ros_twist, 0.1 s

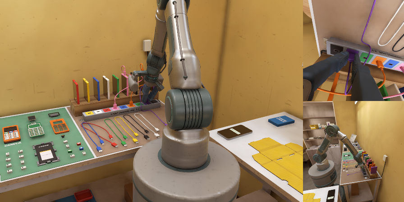R 601 74 49, 31 16 -94, -36 93 4, 14. Base. Camera -764 212 622, 91 -11 -39, -11 -99 3

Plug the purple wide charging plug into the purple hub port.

twist: {linear: {x: 0.003, y: 0.000, z: 0.036}, angular: {x: 0.00, y: 0.00, z: 0.00}}
gripper: {position: 0.000}
cmd_vel: {linear: {x: 0.000, y: 0.000}, angular: {z: 0.00}}
